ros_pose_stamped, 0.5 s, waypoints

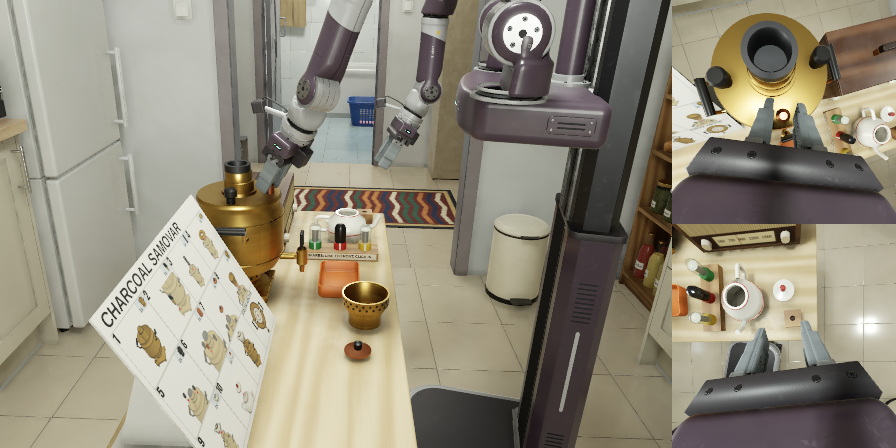R 343 -259 185, 47 17 -87, 35 -94 0, 46. L 504 198 251, 50 -12 -86, -23 -97 0, 29. Base. Camera 122 1208 608, 21 -90 -38, -97 -24 2
right_pose: {position: {x: 0.3427, y: -0.2586, z: 0.1850}, orientation: {x: -0.951, y: -0.170, z: -0.253, w: 0.044}}
right_gripper: {position: 0.0458}
left_pose: {position: {x: 0.5044, y: 0.1975, z: 0.2510}, orientation: {x: 0.958, y: -0.112, z: 0.262, w: 0.031}}
left_gripper: {position: 0.0294}
base: {forward: 0.0000, left: 0.0000, turn_left: 0.000}

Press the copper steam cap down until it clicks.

right_pose: {position: {x: 0.3427, y: -0.2586, z: 0.1851}, orientation: {x: -0.951, y: -0.170, z: -0.254, w: 0.044}}
left_pose: {position: {x: 0.5071, y: 0.1972, z: 0.2723}, orientation: {x: 0.958, y: -0.112, z: 0.262, w: 0.031}}
base: {forward: 0.0001, left: 0.0000, turn_left: 0.000}
